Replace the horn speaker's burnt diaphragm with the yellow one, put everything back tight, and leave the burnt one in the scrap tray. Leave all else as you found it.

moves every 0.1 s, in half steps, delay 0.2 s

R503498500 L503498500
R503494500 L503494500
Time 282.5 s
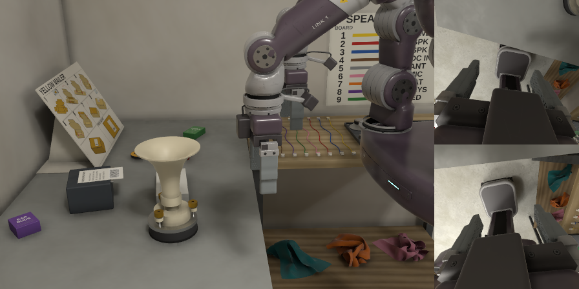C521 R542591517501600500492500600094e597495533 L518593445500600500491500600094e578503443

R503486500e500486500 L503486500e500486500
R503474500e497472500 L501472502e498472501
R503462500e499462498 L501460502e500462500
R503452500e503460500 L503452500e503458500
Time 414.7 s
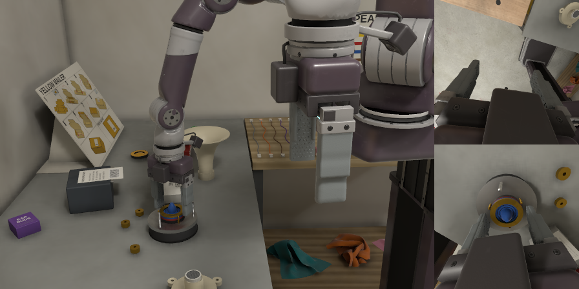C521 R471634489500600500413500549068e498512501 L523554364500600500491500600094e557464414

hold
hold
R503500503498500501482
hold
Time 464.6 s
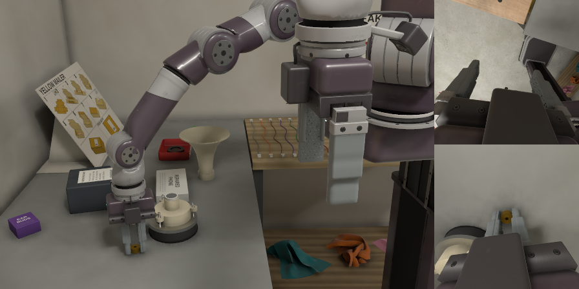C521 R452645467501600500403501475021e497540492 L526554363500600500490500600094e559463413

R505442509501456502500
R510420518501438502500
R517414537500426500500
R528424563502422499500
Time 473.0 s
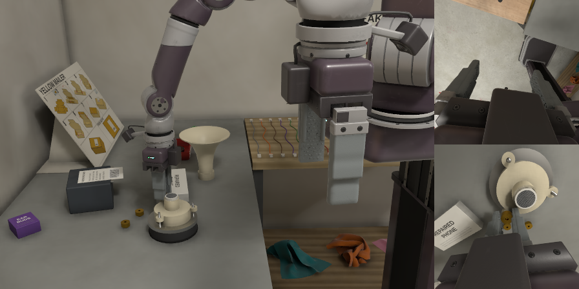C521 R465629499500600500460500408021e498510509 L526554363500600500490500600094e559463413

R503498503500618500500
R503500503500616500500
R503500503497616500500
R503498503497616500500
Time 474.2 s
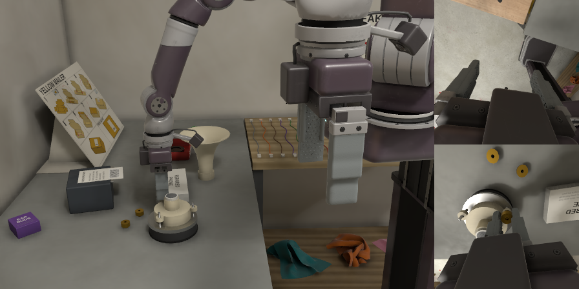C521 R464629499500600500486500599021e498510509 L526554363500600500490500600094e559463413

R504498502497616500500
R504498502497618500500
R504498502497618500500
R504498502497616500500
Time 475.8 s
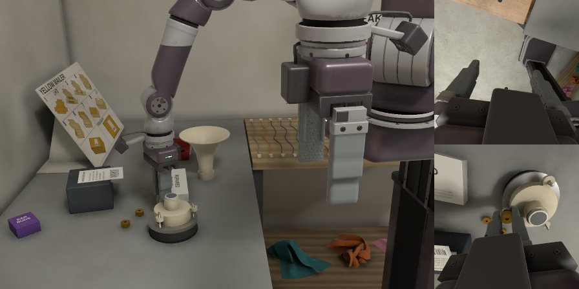C521 R465629499500600500554500416023e497510509 L526554363500600500490500600094e559464413

R501498502501382502500
R501498502500382500500
R501500502500384500500
R503500503501384502500
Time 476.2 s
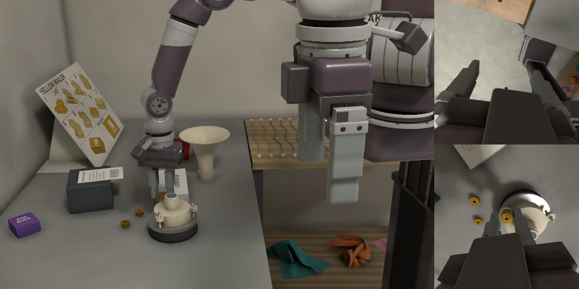C521 R465629499500600500599500489028e498510509 L526554363500600500490500600094e559464413

R503498503501382502500
R501498502500384500500
R501498502500384500500
R501498502501384502500
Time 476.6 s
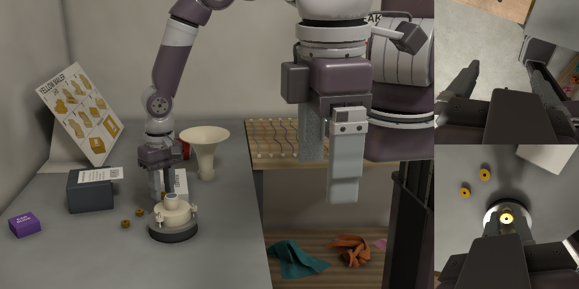C521 R465629499500600500571500571028e498510509 L526554363500600500490500600094e559464413

R501498502503384500500
R504500502503384500500
R504500502500382500500
R501498502500382500500
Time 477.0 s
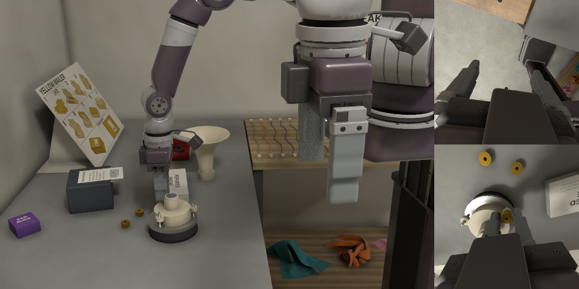C521 R465629499500600500490500599028e498510509 L526554363500600500490500600094e559464413

R501498502501384502500
R501498502501384502500
R501498502501384502500
R503498503501382502500
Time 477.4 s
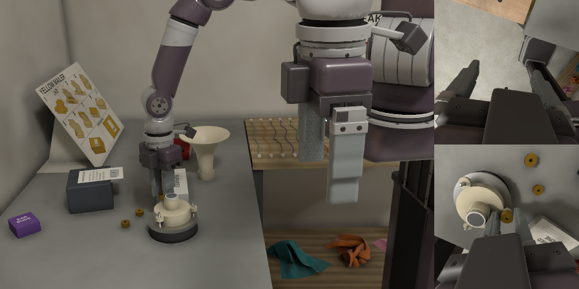C521 R465629499500600500416500554028e498510509 L526554363500600500490500600094e559464413

R503498503501382502500
R501500502503384500500
R501500502503384500500
R501498502500384500500
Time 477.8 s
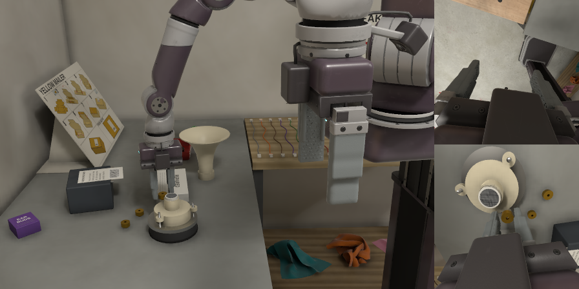C521 R465629499500600500405500468028e498510509 L526554363500600500490500600094e559464413

R501498502500384500500
R501498502501384502500
R503498503501400502487
R503498503500482500500
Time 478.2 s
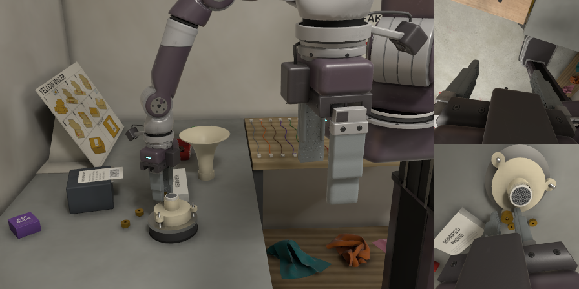C521 R465629499500600500466500406028e498511509 L526554363500600500490500600094e559464413

R501498502497570500500
R501498502497610500500
R501498502499618498500
R503498503499618498493
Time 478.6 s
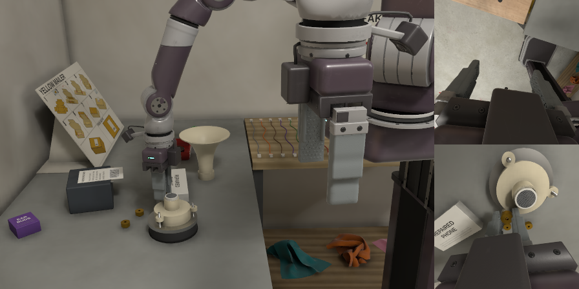C521 R465629499500600500460500408021e498510509 L526554363500600500490500600094e559464413

R503498503498618501504
R503498503500616500500
R503498503499616498500
R503498503497618500500
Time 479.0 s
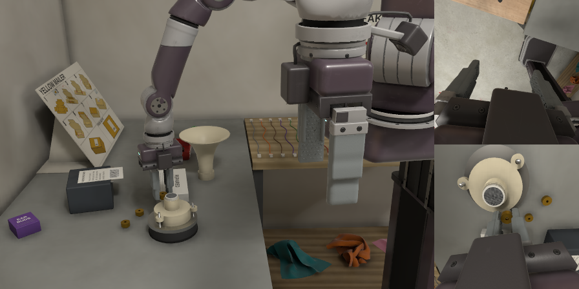C521 R465629499500600500403500475021e498510509 L526554363500600500490500600094e559464413

R503498503497618500500
R503498503499616498500
R503498503499616498500
R504498502499616498500
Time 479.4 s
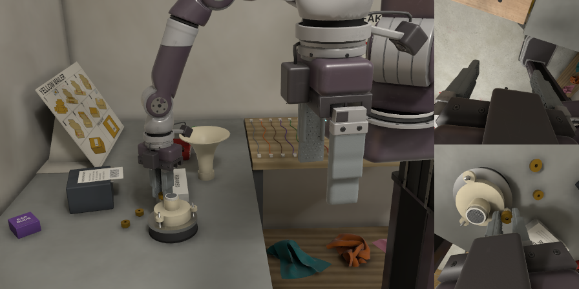C521 R465629499499600500414500551021e498510509 L526554363500600500490500600094e559463413

R504498502499616498500
R504498502497616500500
R504498502497618500500
R504498502497618500500
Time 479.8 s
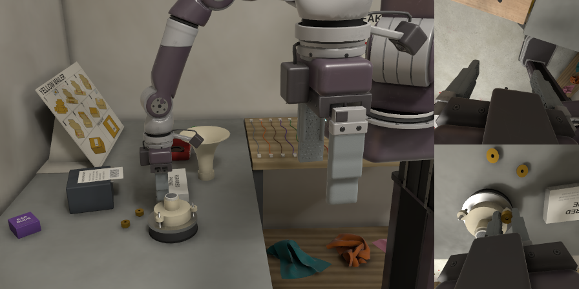C521 R465629499500600501496499600021e498510509 L526554363500600500490500600094e559463413

R504498502497616500500
R504498502497616500500
R504500502497616500500
R503498500497618500500
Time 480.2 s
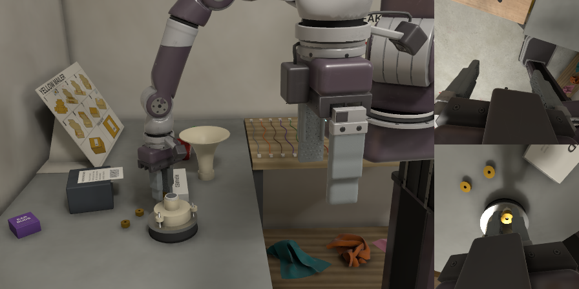C521 R465629499500600501576500565021e498510509 L526554363500600500490500600094e559463413

R503498500497618500500
R503498500497616500500
R503498500497616500500
R503500500500616500500
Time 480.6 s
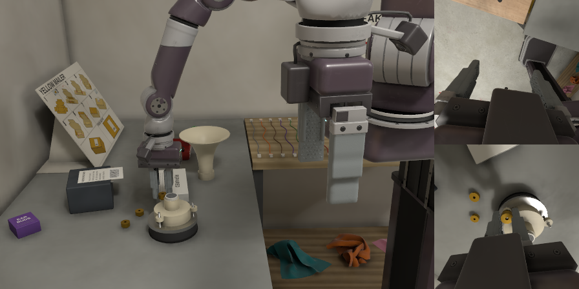C521 R465629499500600500598500481021e497510509 L526554363500600500490500600094e559463413

R503500500499608498500
R501500502497568500500
hold
hold
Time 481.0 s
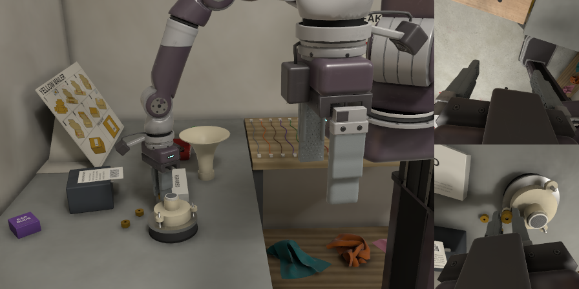C521 R465629499500600500554500416021e497511509 L526554363500600500490500600094e559463413

R501498502500500500500
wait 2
R501498502500450500510
R501498502501400502507
R501498502501384502500
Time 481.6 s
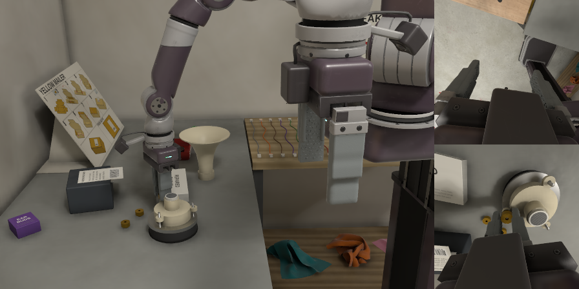C521 R465629499500600500555500416026e497510509 L526554363500600500490500600094e559464413

R503500500500384500500
R501500502500384500500
R503498503501384502500
R503498503501382502500
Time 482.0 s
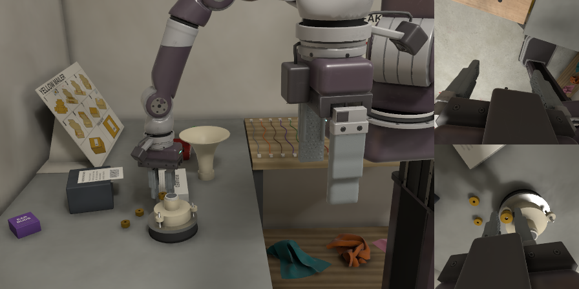C521 R465630499500600500599500488028e497511509 L526554363500600500490500600094e559464413

R501498502503382500500
R501498502502384499500
R501498502500384500500
R503500503500384500500
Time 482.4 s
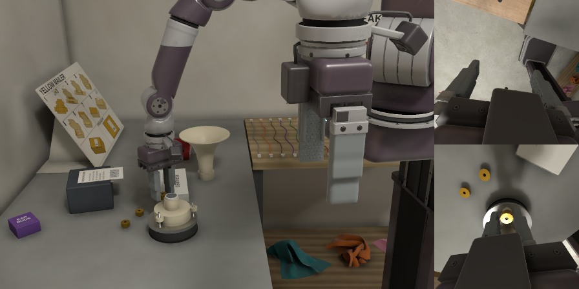C521 R465629499500600500578500563028e498511509 L526554363500600500490500600094e559464413

R503498503501384502500
R501498502501384502500
R503498500501384502500
R503500500502384499500
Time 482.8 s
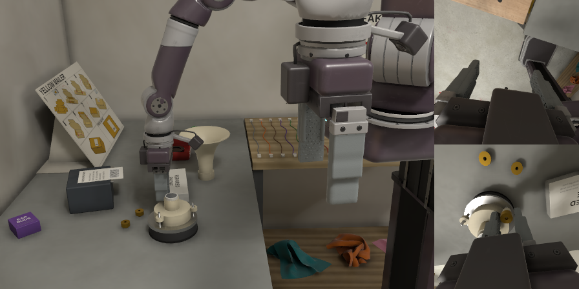C521 R465629499500600500489500599028e498510509 L526554363500600500490500600094e559464413

R501500502502382499500
R501498502501382502500
R501498502501384502500
R503498503501384502500
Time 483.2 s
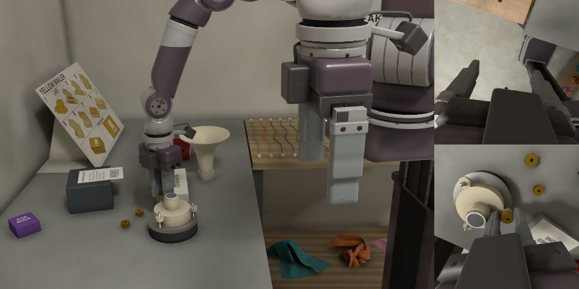C521 R465630499500600500416500553028e497511509 L526554363500600500490500600094e559464413

R503498503500384500500
R501498502500384500500
R501500502501384502500
R501498502501384502500
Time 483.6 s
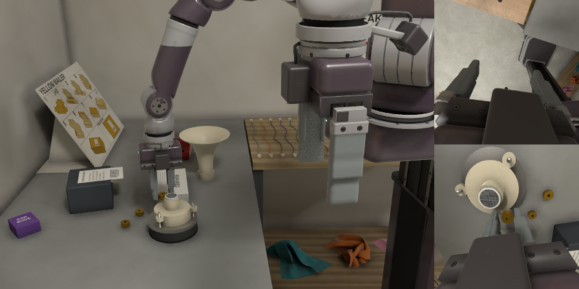C521 R465629499500600500405500468028e498511509 L526554363500600500490500600094e559464413

R501498502501384502500
R501498502501382502500
R503498503500400500487
R503498503500482500500
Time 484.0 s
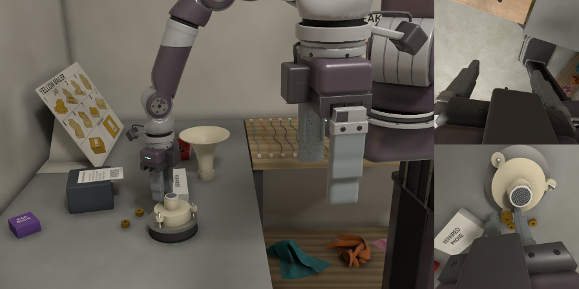C521 R465630499500600500466500406028e498511509 L526554363500600500490500600094e559464413

R501498502500570500500
R501500502497610500500
R501500502497616500493
R501500502500616500504
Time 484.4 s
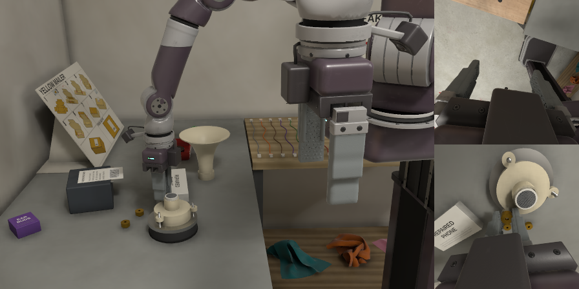C521 R465629499500600500470500404021e498511509 L526554363500600500490500600094e559464413

R503500503500616500500
R503498503499616498500
R503498503497616500500
R503498503497616500500
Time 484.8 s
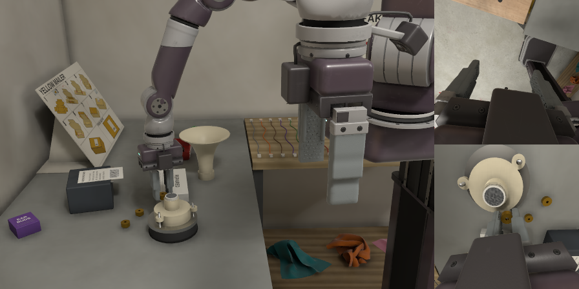C521 R465629499500600500407500463021e498511509 L526554363500600500490500600094e559464413

R503500503499616498500
R503500503499616498500
R504498502499616498500
R504498502499616498500
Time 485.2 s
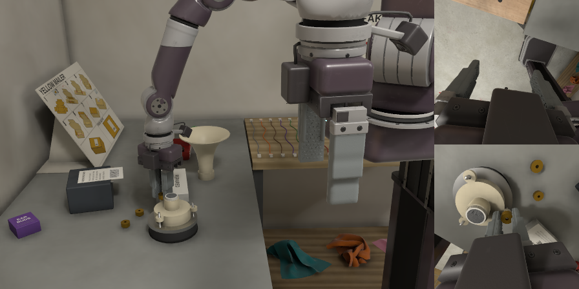C521 R465630499500600500413500549021e498511509 L526554363500600500490500600094e559463413

R504500502499614498500
R504500502497614500500
R504498502497616500500
R504500502497616500500
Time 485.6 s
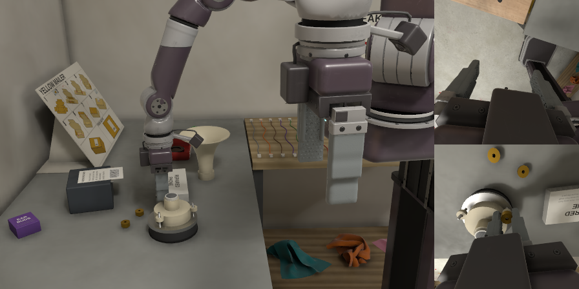C521 R465630499500600501493499600021e498511509 L526554363500600500490500600094e559463413

R504500502497616500500
R504500502497616500500
R504498502497616500500
R503498500497616500500
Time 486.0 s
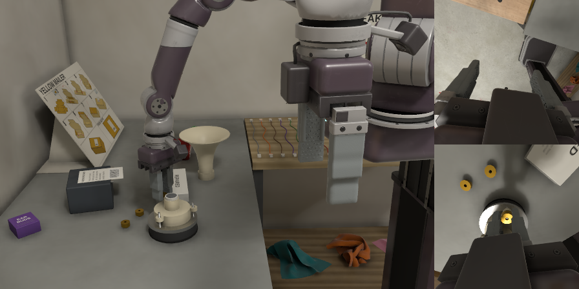C521 R465630499500600500573500568021e498511509 L526554363500600500490500600094e559463413

R503498500497616500500
R503498500497616500500
R503498500499616498500
R503498500499616498500
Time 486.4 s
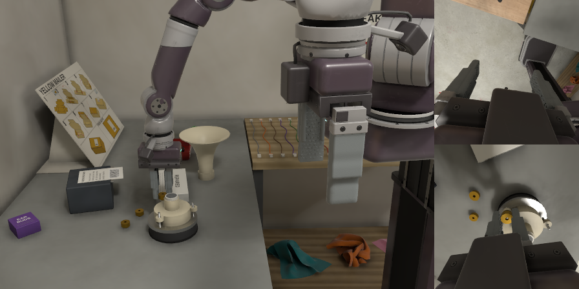C521 R465630499500600500599500486021e497511509 L526554363500600500490500600094e559463413

R503498500500606500500
R503498500500566500500
R501498502498524501500
hold
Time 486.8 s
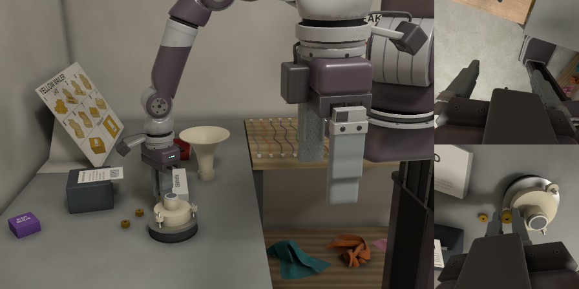C521 R465630499500600500558500419021e497511509 L526554363500600500490500600094e559463413

hold
R501498502500504500510
R501498502500502500507
R501498502500458500500
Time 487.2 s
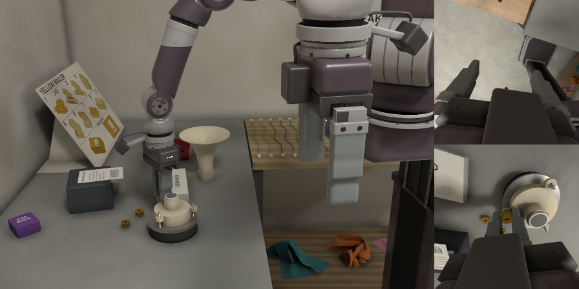C521 R465630499500600500554500416021e497511509 L526554363500600500490500600094e559463413

R501498502500408500500
R501500502500388500500
R501500502500384500500
R501498502501384502500
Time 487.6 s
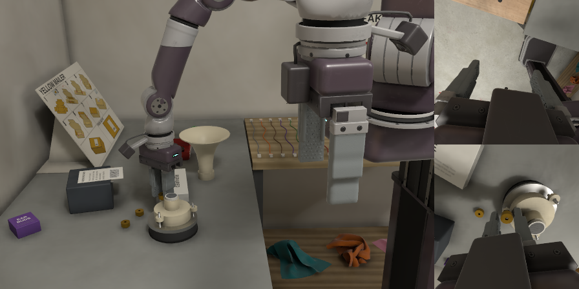C521 R465630499500600500585500447028e497511509 L526554363500600500490500600094e559464413

R501498502501382502500
R503498500500382500500
R503498503500384500500
R503498503501384502500
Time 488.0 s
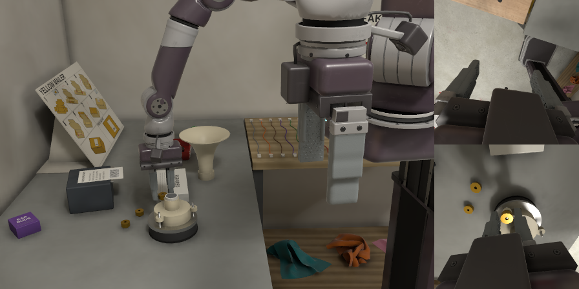C521 R465630499500600500594500533028e497511509 L526554363500600500490500600094e559464413

R501498502501384502500
R501498502502384499500
R501500502502384499500
R501500502501384502500
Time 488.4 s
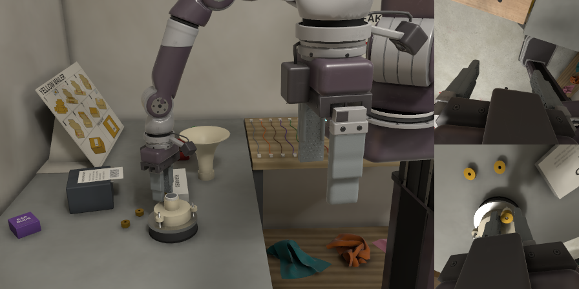C521 R465630499500600500534500594028e498511509 L526554363500600500490500600094e559464413

R501498502501384502500
R503498503500384500500
R503498503500384500500
R501498502501382502500
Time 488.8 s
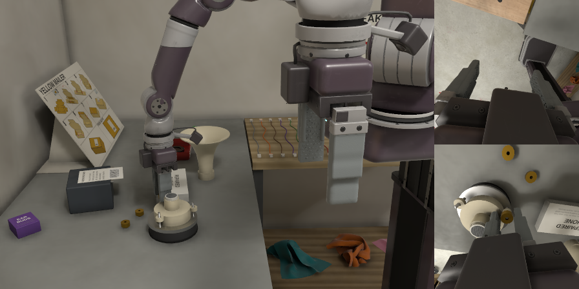C521 R465630499500600500447500585028e497511509 L526554363500600500490500600094e559464413

R503498500501382502500
R503498500501384502500
R501498502501384502500
R501500502501384502500
